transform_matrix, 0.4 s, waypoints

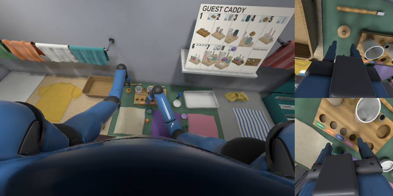R 505 9 127, 22 22 -95, 70 -72 0, 82. L 635 242 119, 0 0 -100, -1 -100 0, 44. Base. Camera 94 5 902, 47 3 -88, 7 -100 0
right matrix: 0.683 0.696 0.223 0.505 0.662 -0.718 0.215 0.009 0.310 0.000 -0.951 0.127; gripper: 0.082
left matrix: 1.000 -0.006 -0.001 0.635 -0.006 -1.000 0.001 0.242 -0.001 -0.001 -1.000 0.119; gripper: 0.044
base: 0.000 0.000 0.000

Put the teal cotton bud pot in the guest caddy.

right matrix: 0.802 0.574 0.167 0.406 0.561 -0.819 0.121 0.003 0.206 -0.004 -0.979 0.103; gripper: 0.085
left matrix: 1.000 -0.007 0.000 0.635 -0.007 -1.000 0.001 0.242 0.000 -0.001 -1.000 0.119
